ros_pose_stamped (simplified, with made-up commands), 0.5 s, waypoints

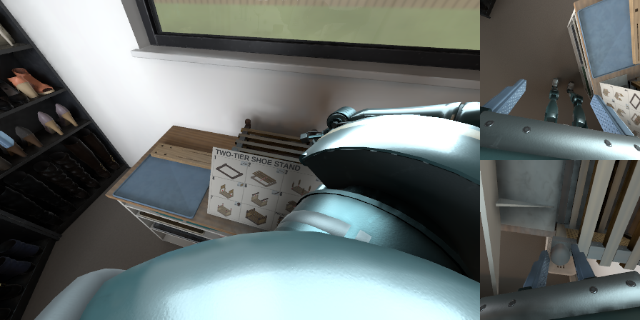R 189 -543 207, 0 0 -100, 81 -59 0, 37. L 526 169 496, 0 0 -100, 0 -100 0, 110. Base. Head -42 47. Camera 88 -53 675, 51 -46 -73, -67 -74 0
right_pose: {position: {x: 0.1895, y: -0.5426, z: 0.2071}, orientation: {x: -0.892, y: -0.453, z: 0.001, w: 0.000}}
right_gripper: {position: 0.0372}
left_pose: {position: {x: 0.5263, y: 0.1691, z: 0.4956}, orientation: {x: -1.000, y: 0.000, z: 0.000, w: 0.000}}
left_gripper: {position: 0.1100}
base: {forward: 0.0000, left: 0.0000, turn_left: 0.000}
head: {pan: -0.733, tilt: 0.820}

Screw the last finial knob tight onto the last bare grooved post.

right_pose: {position: {x: 0.1898, y: -0.5422, z: 0.2073}, orientation: {x: -0.490, y: -0.872, z: 0.000, w: 0.000}}
left_pose: {position: {x: 0.5265, y: 0.1695, z: 0.4950}, orientation: {x: -1.000, y: 0.000, z: 0.000, w: 0.000}}
base: {forward: 0.0007, left: 0.0004, turn_left: 0.000}
